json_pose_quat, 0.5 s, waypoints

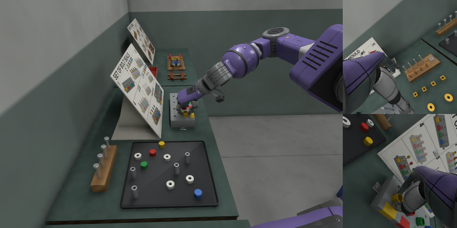R 469 -410 53, 3 -34 -94, 100 2 2, 9, tips 15 31 124, 15 66 125, 7 44 63, -10 42 56. L 430 238 232, 0 0 -100, -100 0 0, 96, tips 15 12 123, 21 -106 124, 4 -106 125, -13 -107 122. Base. Camera 528 326 516, 0 -84 -54, -100 1 -1
{"right": {"position": [0.469, -0.410, 0.053], "rotation": [0.131, 0.691, 0.702, -0.114], "gripper": 0.009, "thumb": [0.015, 0.031, 0.124], "index": [0.015, 0.066, 0.125], "middle": [0.007, 0.044, 0.063], "ring": [-0.010, 0.042, 0.056]}, "left": {"position": [0.430, 0.238, 0.232], "rotation": [0.000, 0.707, -0.707, 0.000], "gripper": 0.096, "thumb": [0.015, 0.012, 0.123], "index": [0.021, -0.106, 0.124], "middle": [0.004, -0.106, 0.125], "ring": [-0.013, -0.107, 0.122]}, "base": [0.000, 0.000, 0.000]}

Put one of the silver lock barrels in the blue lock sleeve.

{"right": {"position": [0.471, -0.378, 0.085], "rotation": [0.113, 0.689, 0.709, -0.099], "gripper": 0.017, "thumb": [0.015, 0.026, 0.124], "index": [0.015, 0.068, 0.125], "middle": [0.006, 0.043, 0.071], "ring": [-0.010, 0.041, 0.063]}, "left": {"position": [0.430, 0.238, 0.233]}}
